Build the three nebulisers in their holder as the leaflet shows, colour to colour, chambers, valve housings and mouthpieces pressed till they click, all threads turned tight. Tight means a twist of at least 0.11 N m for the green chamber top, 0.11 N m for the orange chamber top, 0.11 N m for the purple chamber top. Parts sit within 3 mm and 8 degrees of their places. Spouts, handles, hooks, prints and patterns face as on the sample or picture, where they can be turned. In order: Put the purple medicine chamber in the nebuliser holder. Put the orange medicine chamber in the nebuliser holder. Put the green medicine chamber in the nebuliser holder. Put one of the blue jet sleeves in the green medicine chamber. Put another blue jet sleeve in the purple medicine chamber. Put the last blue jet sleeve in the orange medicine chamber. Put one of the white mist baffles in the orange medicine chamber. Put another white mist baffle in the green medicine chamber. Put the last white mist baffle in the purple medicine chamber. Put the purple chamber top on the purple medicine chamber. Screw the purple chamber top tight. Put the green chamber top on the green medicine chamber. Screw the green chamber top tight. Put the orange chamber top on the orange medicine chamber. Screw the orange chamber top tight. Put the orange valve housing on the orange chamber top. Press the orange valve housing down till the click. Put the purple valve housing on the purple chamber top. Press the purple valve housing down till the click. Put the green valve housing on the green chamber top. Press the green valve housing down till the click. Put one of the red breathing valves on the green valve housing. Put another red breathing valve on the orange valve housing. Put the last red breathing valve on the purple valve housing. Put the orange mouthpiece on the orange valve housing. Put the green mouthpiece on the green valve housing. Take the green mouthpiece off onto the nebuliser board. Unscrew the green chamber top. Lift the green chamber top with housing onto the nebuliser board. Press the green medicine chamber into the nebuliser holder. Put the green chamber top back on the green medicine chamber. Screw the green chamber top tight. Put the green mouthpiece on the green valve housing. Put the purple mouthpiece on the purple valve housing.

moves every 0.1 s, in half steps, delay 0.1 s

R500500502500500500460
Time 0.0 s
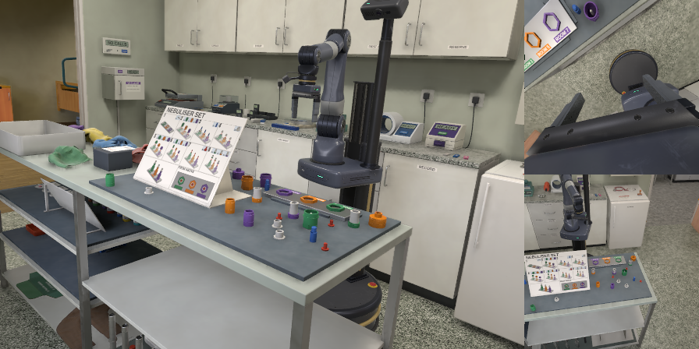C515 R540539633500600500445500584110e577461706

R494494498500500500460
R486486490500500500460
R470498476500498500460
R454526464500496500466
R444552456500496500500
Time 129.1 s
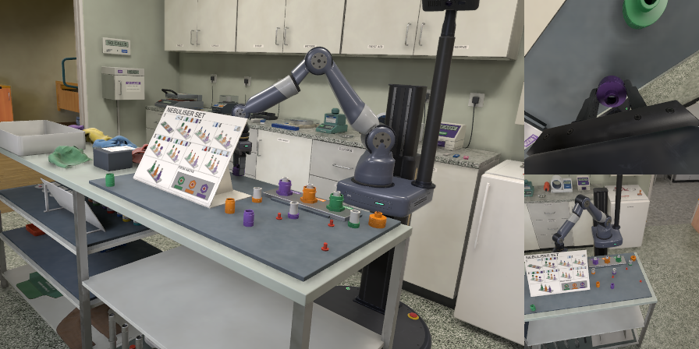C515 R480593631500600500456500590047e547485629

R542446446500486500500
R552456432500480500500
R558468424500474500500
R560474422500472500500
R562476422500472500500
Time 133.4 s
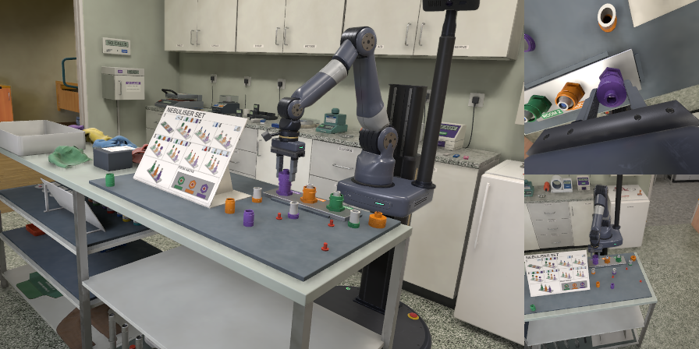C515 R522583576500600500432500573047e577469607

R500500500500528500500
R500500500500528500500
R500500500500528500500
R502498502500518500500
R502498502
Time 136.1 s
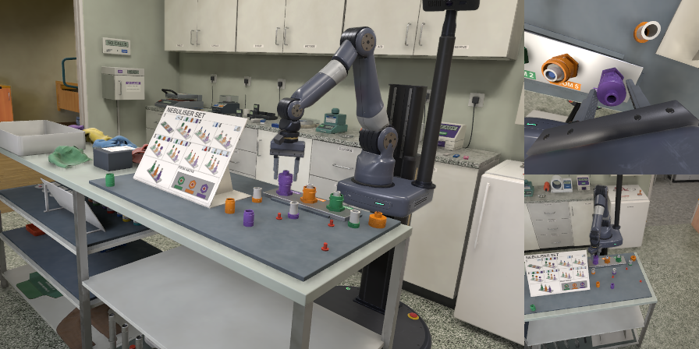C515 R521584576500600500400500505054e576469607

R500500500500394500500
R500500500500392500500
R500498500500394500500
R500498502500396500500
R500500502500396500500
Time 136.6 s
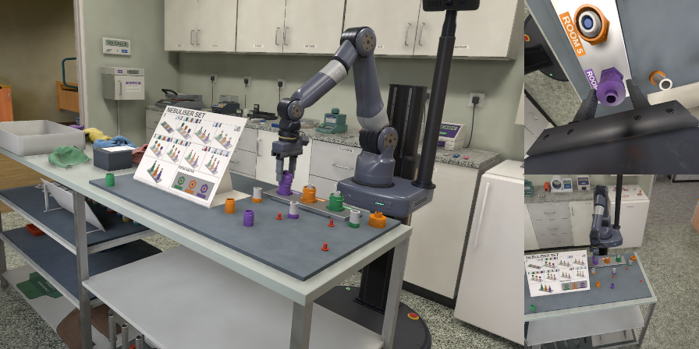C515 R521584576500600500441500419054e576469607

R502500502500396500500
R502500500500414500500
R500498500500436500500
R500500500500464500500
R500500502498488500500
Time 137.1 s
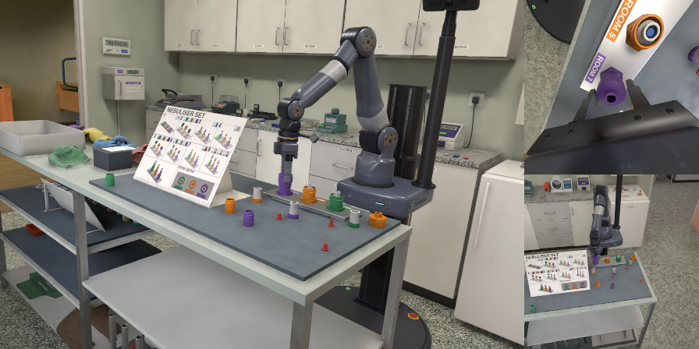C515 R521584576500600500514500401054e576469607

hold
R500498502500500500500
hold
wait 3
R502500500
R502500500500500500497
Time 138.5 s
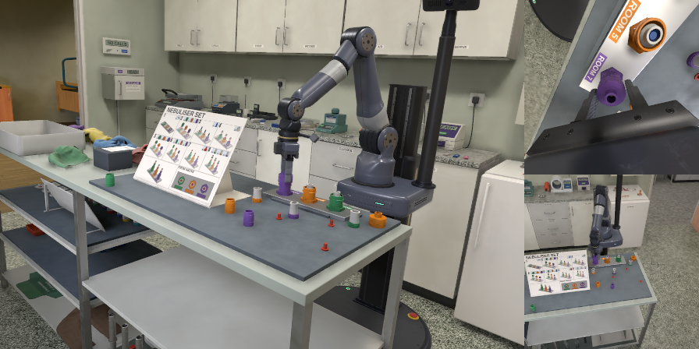C515 R522584576500600500516500401050e576469607

R500500500
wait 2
R500500500500524500500
R500500500500552500500
R500500500500578500500
R500500500500594500500
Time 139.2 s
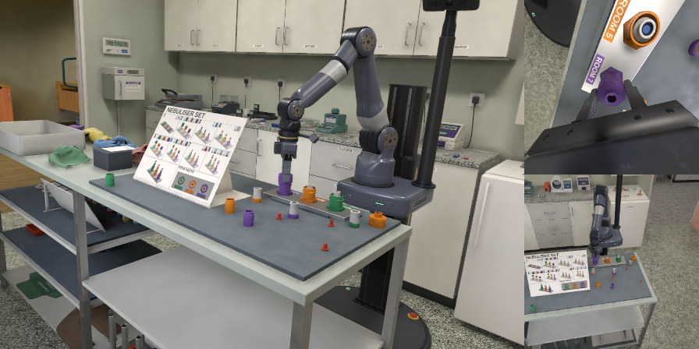C515 R522584576500600500503500400047e576469607

R500500500500604500500
R500500500500606500500
R502500500500604500500
R500500500500606500500
R500500500500604500497
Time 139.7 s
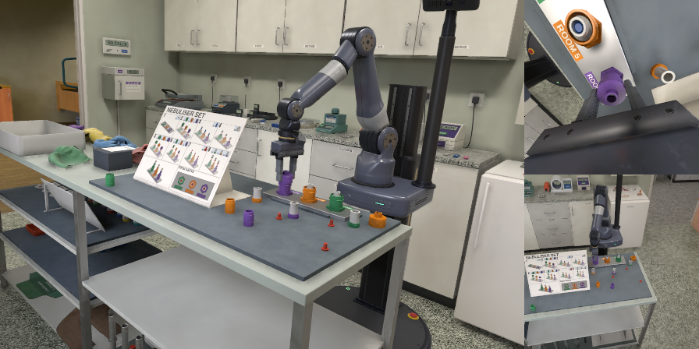C515 R522584576500600500417500444047e576469607

R500500500500604500496
R500500500500604500500
R500500500500604500509
R500500500500608500500
R500500500500606500500
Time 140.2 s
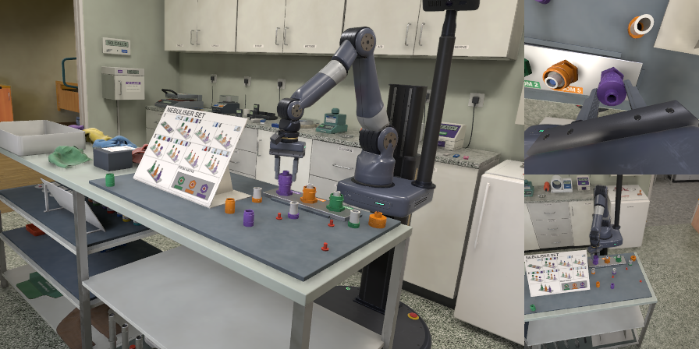C515 R522584576500600500407500537047e576469607

R500500500500606500500
R500500500500606500500
R500500500500604500500
R500500500500604500500
R500500500500606500500
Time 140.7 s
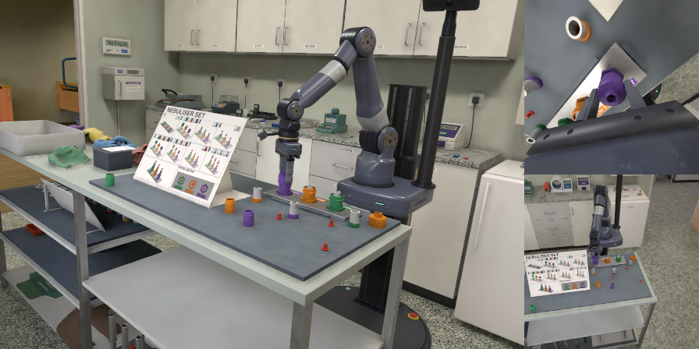C515 R522584576500600500480500598047e576469607

R500500500500604500500
R500500500500606500500
R500500500500606500500
R500500500500606500500
R500500500500606500500
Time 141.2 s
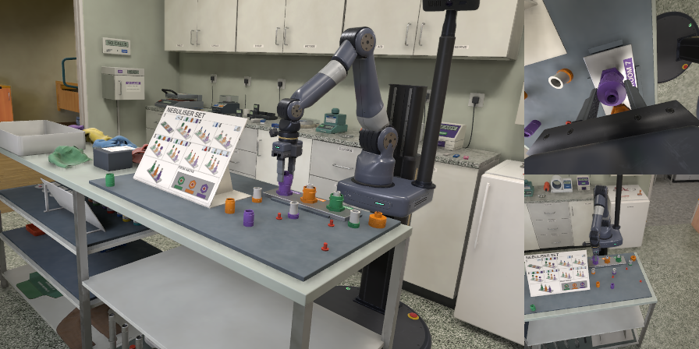C515 R521584576500600499571500571047e576469607

R500500500500606500500
R500500500500606500500
R500500500500606500500
R500500500500602500500
R500500500500586500500
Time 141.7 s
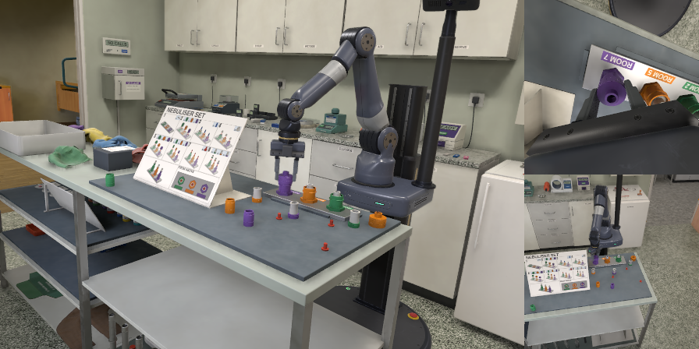C515 R522584576500600499598500480047e576469607

R500500500500566500500
R500500500500540500500
R500500500500520500510
R500500500500506500507
hold
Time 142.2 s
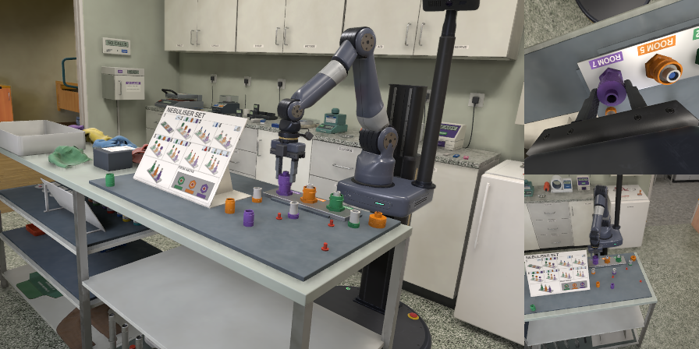C515 R521584576500600500575500434052e576469606

hold
R500500502500496500500
R500498502500476500500
R502498502500450500500
R502498500500424500500
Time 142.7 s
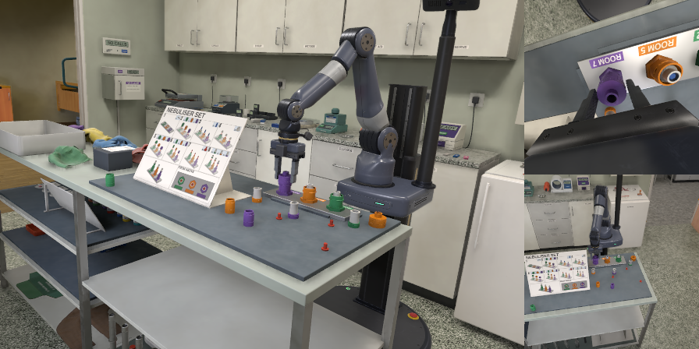C515 R521584576500600500580500439054e576469606

R500500500500406500500
R500500502500396500500
R500500502500394500500
R500498502500394498500
R500498500500394498500
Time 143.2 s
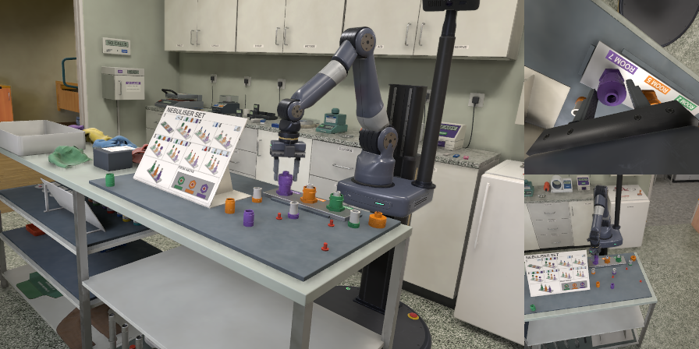C515 R521584576500600500598500520054e576469606

R500500500500394500500
R502500500500392500500
R502500502500392500500
R500498502498394500500
R500498502498394500500
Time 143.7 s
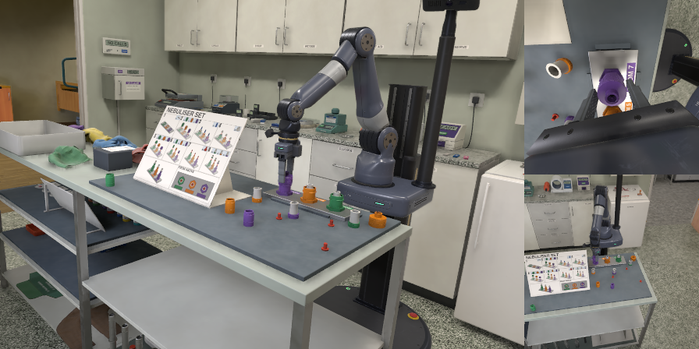C515 R522584576500600500536500593054e576469606

R500500500500394500500
R500500500500394500500
R500500500500394500500
R502498502500394500500
R502500502500392500500
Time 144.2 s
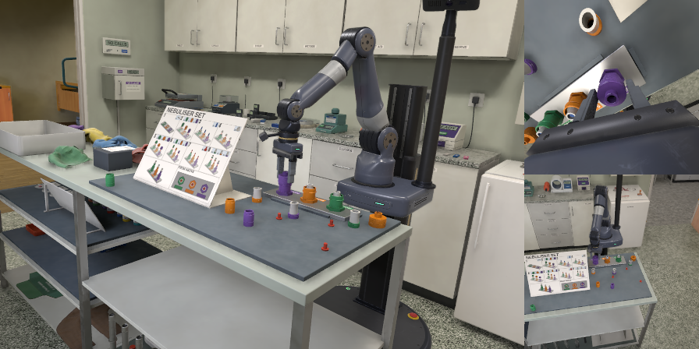C515 R521584576500600500442500582054e576469606

R500500502500394500500
R500500500500396500500
R500498500500394500500
R500498502500394500500
R500500502500392500500
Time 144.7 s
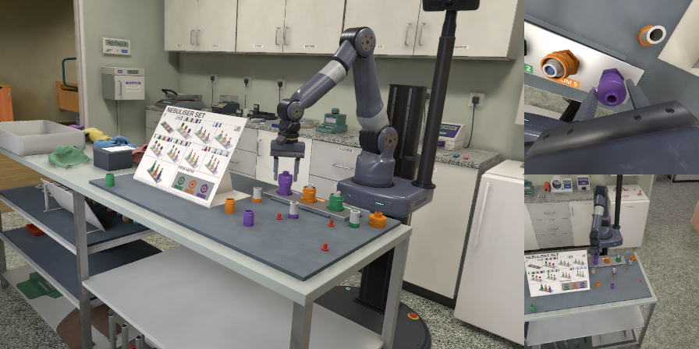C515 R521584576500600500400500496054e576469606

R500500500500392500500
R502500500500396500500
R502498502498396500500
R500498502498392500500
R500500500500396500500
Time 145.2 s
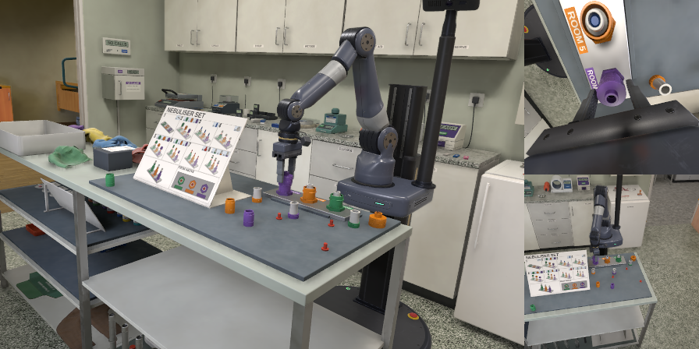C515 R522584576500600500441500420054e576469606

R500500500500414500500
R500498502500436500500
R500498502500466500500
R502500500500488500500
R502500500
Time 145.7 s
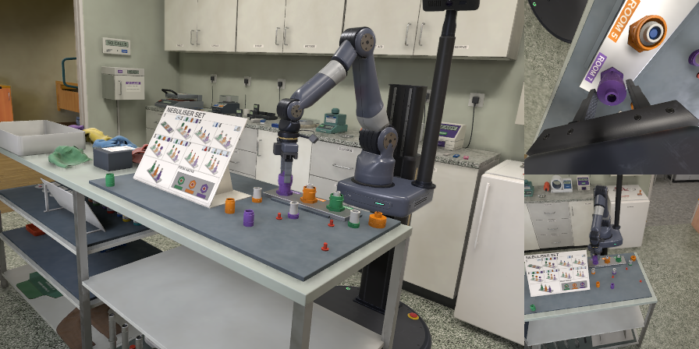C515 R521584576500600500515500401054e576469606

hold
R500498502500502500497
hold
R500500500500500502497
hold
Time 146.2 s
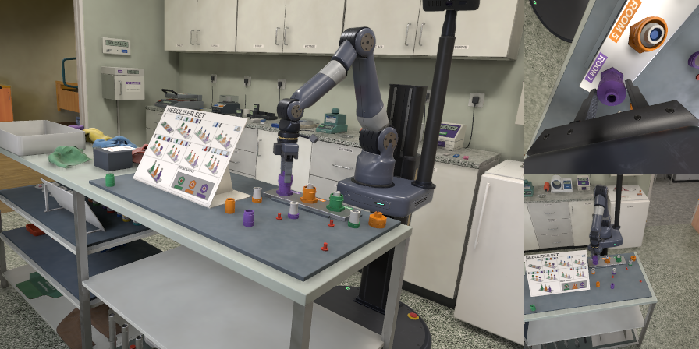C515 R521584576500600500516500401051e576469606

R500500502500500500497
hold
hold
R502500500500500500496
R502500500500500500509
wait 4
R500500500500524500500
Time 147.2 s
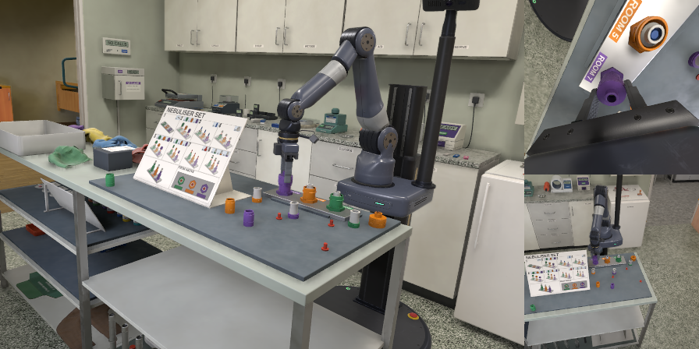C515 R521584576500600500516500401047e576469606

R500500500498552500500
R500500500498576500500
R500500500500596500500
R500500500500604500500
R500500500500604500500
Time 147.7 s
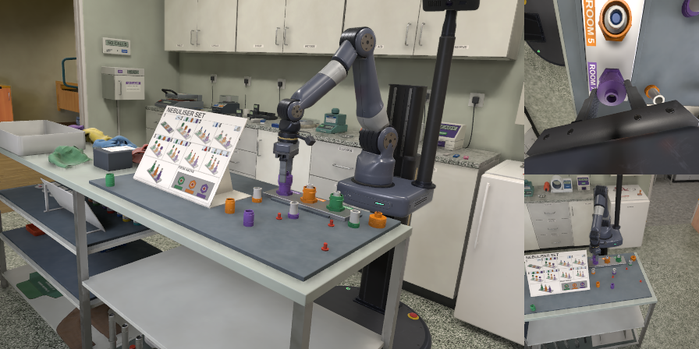C515 R521584576500600500455500411047e576469606

R500500500500606500500
R500500500500604500500
R500500500500606500500
R500500500500606500500
R500500500500608500500
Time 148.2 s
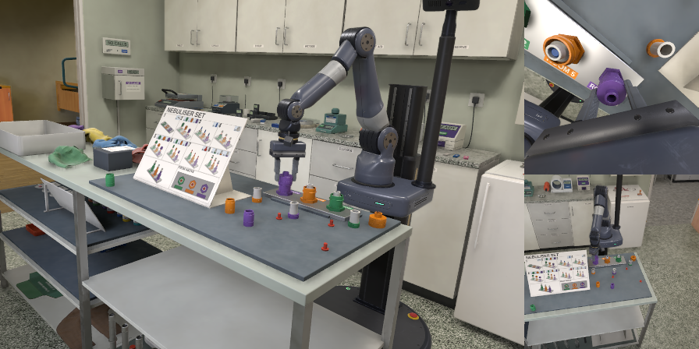C515 R522584576500600500401500489047e576469606

R500500500500606500500
R500500500500606500500
R500500500500604500500
R500500500500606500500
R500500500500606500500
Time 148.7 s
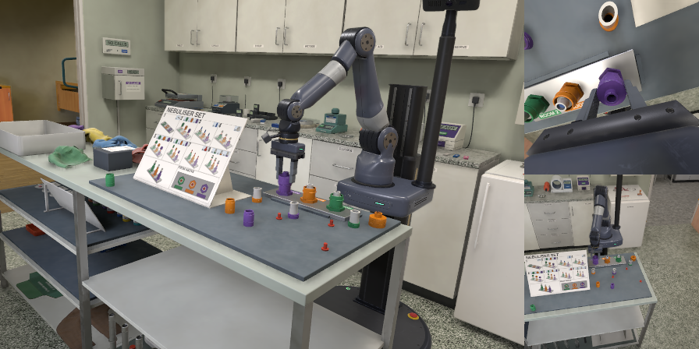C515 R522585576500600500436500577047e576469606

R500500500500604502500
R500500500500606502500
R500500500500606500500
R500500500500606500500
R500500500500604500500
